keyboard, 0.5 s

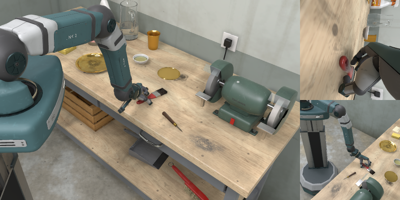R 29 853 1093, 71 67 21, -24 -5 97, 20, tips 17 22 106, 17 71 107, 6 43 74. Camera 856, 2 62 78, 100 -3 0

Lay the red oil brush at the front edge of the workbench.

> f9 x7 thumb 0 2 0 index 2 -6 0
